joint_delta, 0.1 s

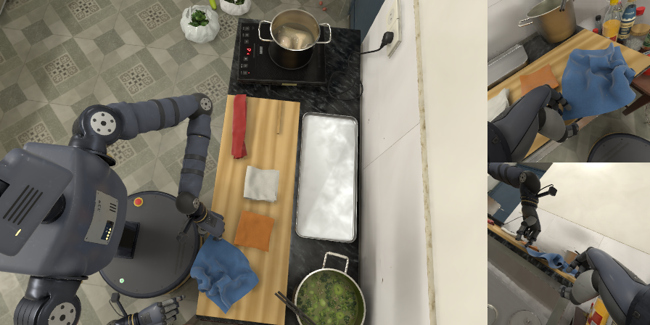R joints 30 61 -123 108 -102 -83 144, 285 -200 763, 71 44 -56, 52 21 83, 17, tips 15 25 125, 16 70 125, 7 43 74, -10 41 66, -21 39 60. L joints 52 36 -94 125 23 -71 92, 360 16 780, -21 -23 -95, -97 17 17, 18, tips 15 -24 125, 15 -70 126, 7 -44 74, -10 -40 66, -22 -39 60. Torso joints 681. Base. Camera 484 -89 2007, -2 31 -95, 99 11 1

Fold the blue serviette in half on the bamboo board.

R500500500500500500500499t500500500i500500500m500499500r500500500l500500500 L506491506487514501493501t500500500i500500500m500500500r500500500l500500500 B500500500
